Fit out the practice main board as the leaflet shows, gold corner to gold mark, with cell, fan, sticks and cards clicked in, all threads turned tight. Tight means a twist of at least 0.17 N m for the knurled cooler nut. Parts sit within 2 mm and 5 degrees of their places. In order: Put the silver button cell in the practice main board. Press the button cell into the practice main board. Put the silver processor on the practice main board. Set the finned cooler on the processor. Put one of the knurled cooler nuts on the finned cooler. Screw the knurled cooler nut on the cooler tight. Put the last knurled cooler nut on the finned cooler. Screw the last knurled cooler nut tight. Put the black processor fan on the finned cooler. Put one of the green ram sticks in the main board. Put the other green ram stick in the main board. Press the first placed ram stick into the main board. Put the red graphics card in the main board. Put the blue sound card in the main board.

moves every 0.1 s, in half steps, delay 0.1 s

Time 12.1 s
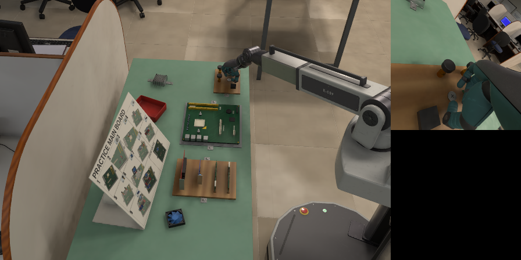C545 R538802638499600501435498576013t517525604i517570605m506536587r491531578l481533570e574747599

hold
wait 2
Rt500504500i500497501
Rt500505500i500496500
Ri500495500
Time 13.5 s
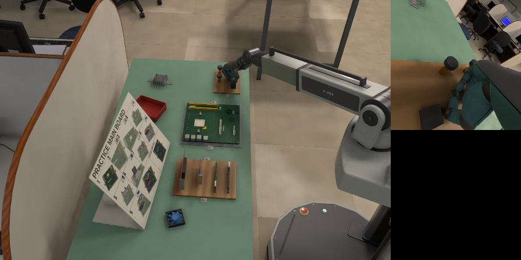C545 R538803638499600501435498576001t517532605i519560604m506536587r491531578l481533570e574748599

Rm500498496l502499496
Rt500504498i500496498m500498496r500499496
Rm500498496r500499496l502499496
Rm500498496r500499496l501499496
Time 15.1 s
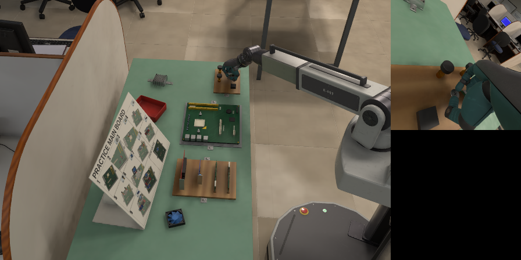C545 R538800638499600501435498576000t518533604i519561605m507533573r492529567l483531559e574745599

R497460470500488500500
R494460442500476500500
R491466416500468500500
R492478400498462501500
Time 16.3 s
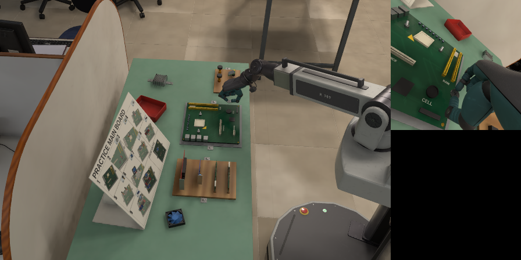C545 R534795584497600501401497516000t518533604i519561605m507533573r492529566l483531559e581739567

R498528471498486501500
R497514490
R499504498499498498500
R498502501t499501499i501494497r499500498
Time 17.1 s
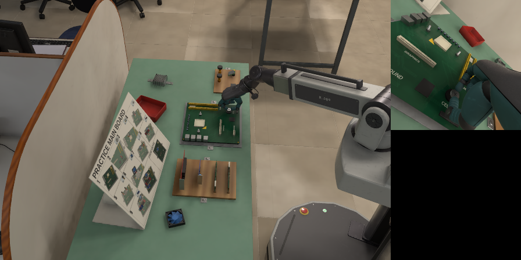C545 R534799578497600499400497507000t517533605i519560604m507533573r492529566l483531559e580744563

R499510498497500499500l501500502
R499508498m500500502
Ri501496497r499500500
Rt500501499i501496498m500501503r500500501l501501503
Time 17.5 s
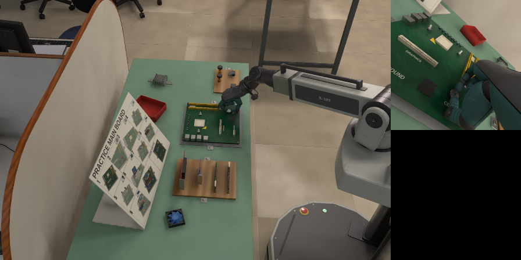C545 R534801578497600498400497507000t517533605i519560604m507532574r492529566l483530559e580745564

Rr500500501
Ri501495497
Ri500498499m499500500l500500501
Rt500500501i499500500m500499499l500499499
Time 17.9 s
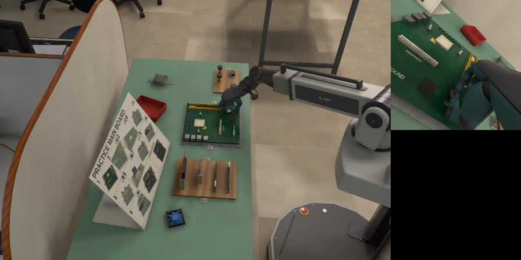C545 R534801578497600498400497507000t517533605i519560604m507533576r492529568l483531561e580745564

Rt500499500i500501500
Rl500500499
Rt500498500i500502500
Rt500498500
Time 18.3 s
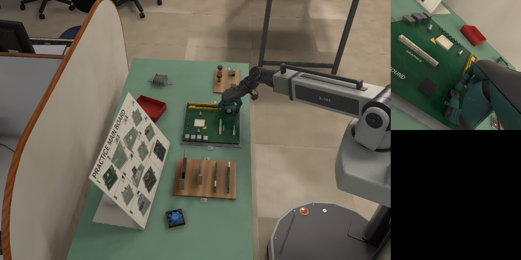C545 R534801578497600498400497507000t517532605i519561604m507532575r492529568l482530560e580745563

Rt500495501i499505501l500500501
Rt500493501i499506501m500502506r500500503l501500504
Rt500496500m499503508r499502505l500500504
Rt500499499m499503509r499502505
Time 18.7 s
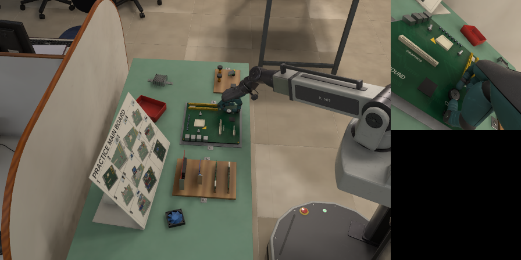C545 R534801578497600498400497507008t517526605i518567605m507533578r492529569l482530562e580745563

Rm499501503r499502505l500500505
Rm500501503l501500505
Rm500501503
R499500503r500500502l500501502
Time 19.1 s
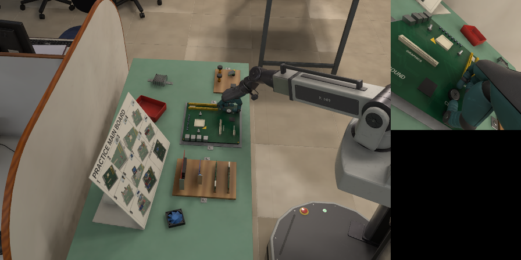C545 R534801578497600498400497507010t517527604i518568605m506535584r491531576l482530567e580745563

Rl500501502
Rr500500501
R498498501501500497500r500500501l500501502
R496494500504500495500
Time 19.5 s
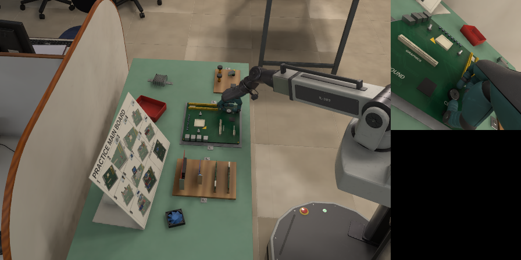C545 R534801578497600498400497507010t517527604i518568605m506536586r491532578l482531569e580745564

R496494500504500495500
Rl500501501
Rl500501501
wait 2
Rt500504500i500497500
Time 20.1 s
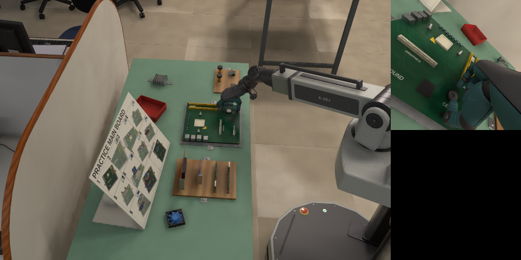C545 R534800578500600500400500507010t517527604i518568605m506536586r491532578l482532570e579744563

Rt500505500i500495500
hold
Rt500503500i501495499
Ri501495499
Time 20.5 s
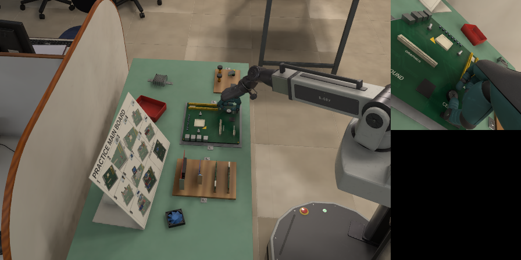C545 R534800578500600500400500507003t517531604i518564605m506536586r491532578l482532570e579744563

Rt500502500i501495499
Rt500502500i500496499
Rt500503500i500497499
Rt500504499
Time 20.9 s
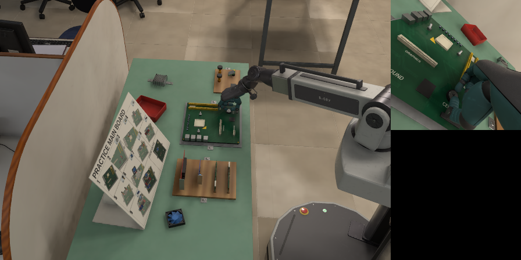C545 R534800578500600500400500507000t517534604i519559604m506536586r491532578l482532570e579744563

Rt500504500
Rt500500499i500498499
Rt501504497i501494497m500499498r500499497l501500498
Rt500501500i500501500m500500501r500500499l501500501
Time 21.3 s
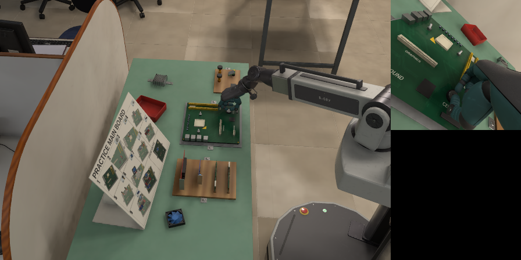C545 R534800578500600500400500507000t517537604i519557603m506536586r491532578l482532570e579744563

Rt500503499i500498499m500500499l501500500
Rt500500502i499503502m500501501l500500502
hold
Rt500499501
R498502501i500501500
R498504501
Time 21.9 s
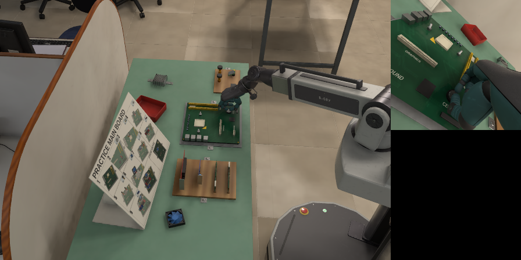C545 R534800578500600500400500507000t518539604i519557604m506536586r491532578l482532570e579744563

R500508500
R500510500
R500510500
R498514501
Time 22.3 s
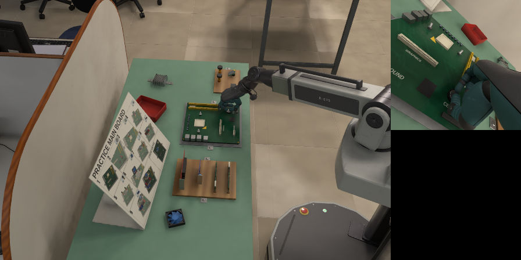C545 R534801578499600500400499507000t517539603i519557603m506536586r491532578l482532570e579744563

R499516503
R501516502
Rt501499502i500500502
R500510500t501501501i500499501
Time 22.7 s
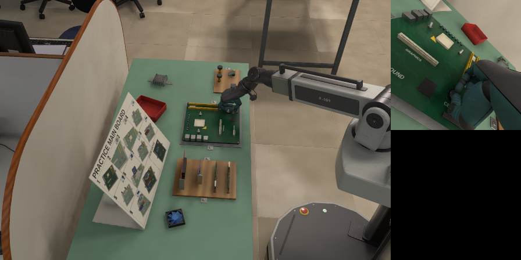C545 R534801578499600500400499507000t517539602i519558602m506536586r491532578l482532570e579745563

R500504500t501504499i500496499m500499497r500499497l501500498
R500496500t501507497i501494497m500498496r500499496l502499496
R501486502t501507497i501494497m500498496r500499496
R499476503t500497502i500503502m500501503r500500502l500501502
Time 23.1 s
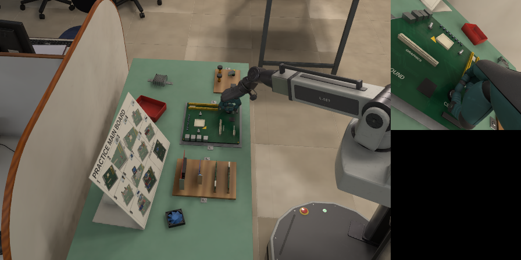C545 R534801578500600500400500507000t518543601i520554601m506535583r491531576l482531567e579745563

R498476501i499504503m500501503r500501502l500501502
R498482501i499503502r500501502l500501504
Rm500501501l500501502
hold
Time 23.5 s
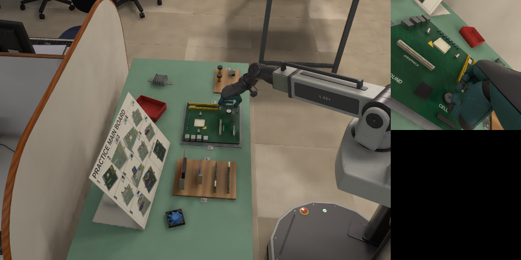C545 R534796578500600500400500507000t518539604i519557603m507536586r491532578l482532569e579741563

hold
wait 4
R499488519500510496500t500496501i500503501
R500476538500524491500t500493500i499507501
R502474563501540486500t500490501i499510501
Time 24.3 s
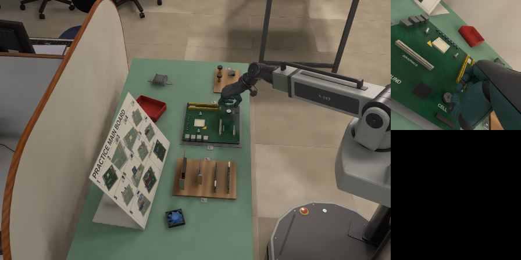C545 R534795580501600500401501510000t518538604i519558604m507537586r491532578l482532570e578739563

R504480584504554482500t500490501i499510501
R507486596509560479500i499506501
R506490604511562478500t499496499
R504494605514562479500
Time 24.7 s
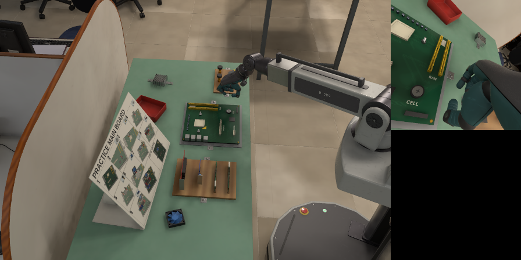C545 R535791596513599500411512544010t518527605i518569605m507537587r491532578l482532570e572734569

R506498604515562478500t500500499
R508502603520560478500
R507504605522560477500
R506508604523560479500
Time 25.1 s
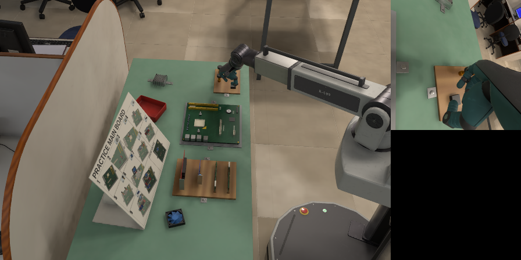C545 R537790618527596500442516580011t517526604i517569605m507537587r491532578l482532570e560733580

R506512604526560477500
R505516597528558476500
R505522588529554478500
R503526564525542482500
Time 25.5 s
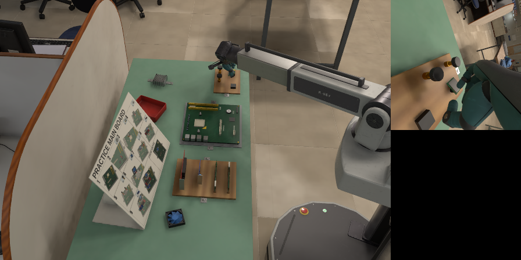C545 R539792639542591501484507598011t518526604i517569605m507537587r491532578l482532570e543739595

R500528543518530488500
R500518521510516493500
hold
hold
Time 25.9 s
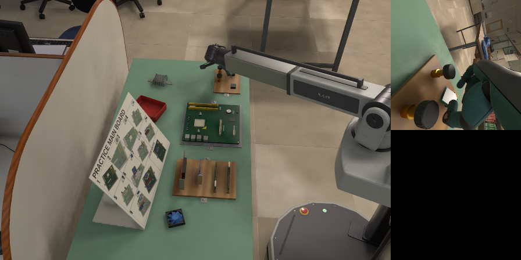C545 R540796650550587501507494600011t518526604i517569605m507537587r491532578l482532570e533748604

R499502498
hold
R500500500
hold
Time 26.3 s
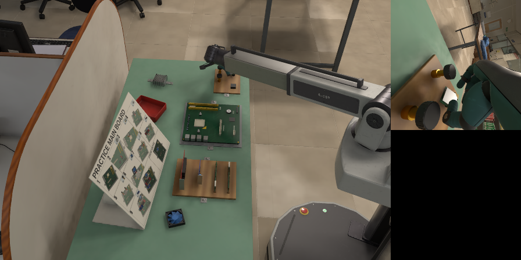C545 R540797649550586502507494600011t518526604i517569605m507537587r491532578l482532570e533749603

hold
R500500500
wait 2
R504502500497498506500
R509506500494498510500
R511510499494498510500
R508512498494498510500
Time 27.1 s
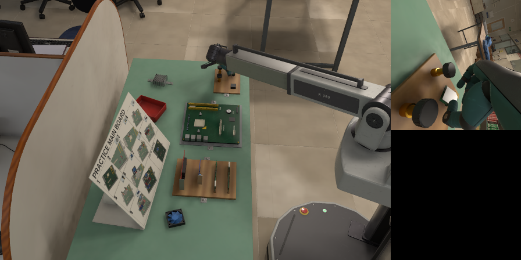C545 R541797649547588500507496600011t518526604i517569605m507537587r491532578l482532570e536748604

R506506499
R503502501
hold
hold
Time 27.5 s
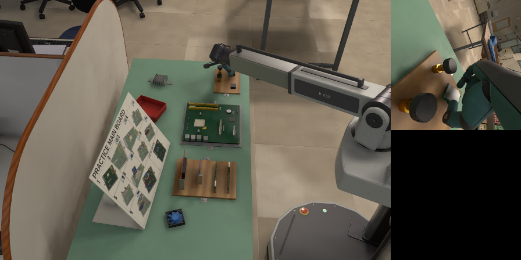C545 R542799649543590498506499600011t518526604i517569605m507537587r491532578l482532570e539748604

R500502500502498499500
R500504500503498496500
R500504500
R500506500
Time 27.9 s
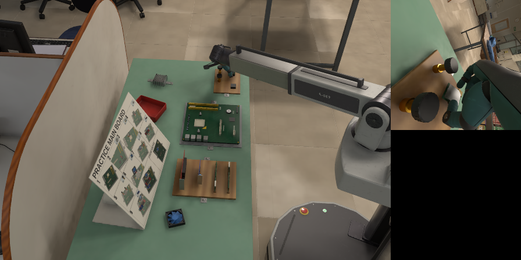C545 R542799649545589500505498600011t518526604i517569605m507537587r491532578l482532570e539749604

R502508499
R504506498
R502504499
hold
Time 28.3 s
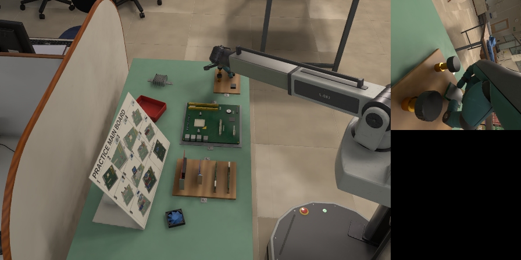C545 R542800649545589500505498600011t518527603i517569605m507537587r491532578l482532570e539750603

Rt500499501
hold
R501500502
R496490502
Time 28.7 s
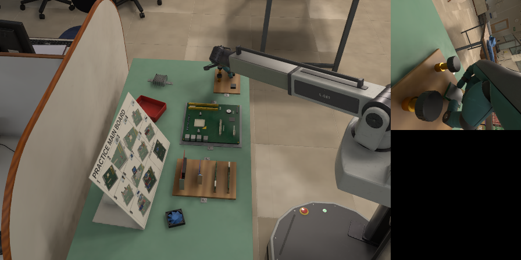C545 R542800649545589500505498600011t518526604i517569605m507537587r491532578l482532570e539750603

R490480503t499499501
R486474503
R488476504
R493486504
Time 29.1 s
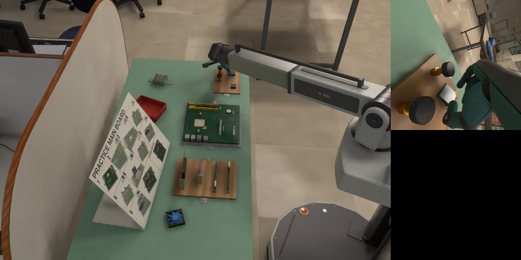C545 R540796649545589499505498600012t517525605i517569605m507537587r491532578l482532570e537747604

hold
hold
R500500500
R499500498501500502500
R496506497509508504500
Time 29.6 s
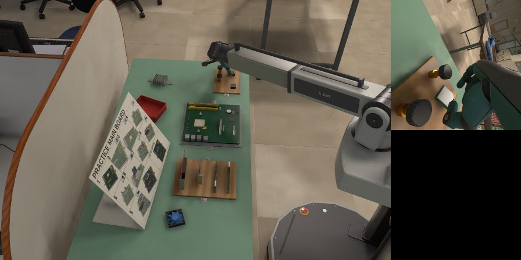C545 R540795650545589500505498600012t517525605i517569605m507537587r491532578l482532570e537745604

R496510497515516508500
R496508497512512505500
hold
hold
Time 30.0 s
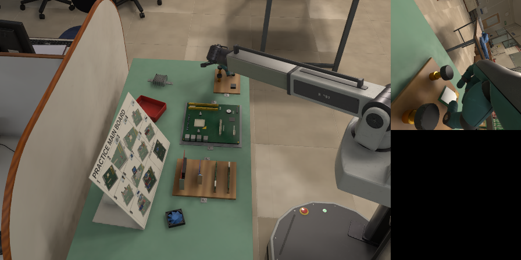C545 R539797649541591503513491599012t517525605i517569605m507537587r491532578l482532570e536748602

hold
R503506501502502499500
R504512500
R504514500
R504512500501500502500
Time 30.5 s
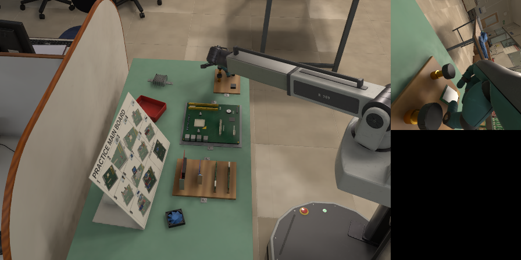C545 R540798649542591504514490599012t517525605i517569605m507537587r491532578l482532570e536749602

hold
hold
hold
R500502500499500498500
R502506499498498496500
